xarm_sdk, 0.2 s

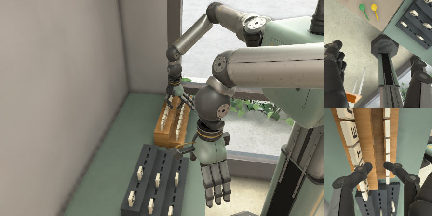R 294 -556 954, -2 0 -100, -88 48 1, 21, tips 0 -20 145, 23 102 129, 0 18 146, -23 102 129. L 478 164 1250, 0 0 -100, 0 -100 0, 126, tips 0 76 145, 23 -74 147, 0 -74 147, -23 -74 147. Base. Camera 712 567 1796, -24 -78 -58, -95 31 -2
right.set_servo_cartesian([294.2, -555.8, 953.8, 179.3, -0.6, -118.9])
right.set_gripper_position(141)
right.move_thumb(0.0, -20.3, 144.9)
right.move_index(23.0, 102.4, 129.1)
right.move_middle(0.0, 18.3, 146.4)
right.move_ring(-23.0, 102.1, 129.0)
left.set_servo_cartesian([477.6, 163.8, 1250.3, -179.9, 0.1, 0.0])
left.set_gripper_position(850)
left.move_thumb(0.0, 75.7, 144.9)
left.move_index(23.0, -74.1, 146.5)
left.move_middle(0.0, -74.1, 146.5)
left.move_ring(-23.0, -74.1, 146.5)
base.move(0.0, 0.0, 0.0)

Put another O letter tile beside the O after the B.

right.set_servo_cartesian([328.4, -512.2, 954.3, 179.1, -0.5, -118.8])
right.set_gripper_position(142)
right.move_thumb(0.0, -20.6, 144.8)
right.move_index(23.0, 102.0, 129.6)
right.move_middle(0.0, 18.0, 146.4)
right.move_ring(-23.0, 101.7, 129.6)
left.set_servo_cartesian([477.9, 163.8, 1250.1, -180.0, 0.1, 0.0])
base.move(0.0, -0.1, 0.0)
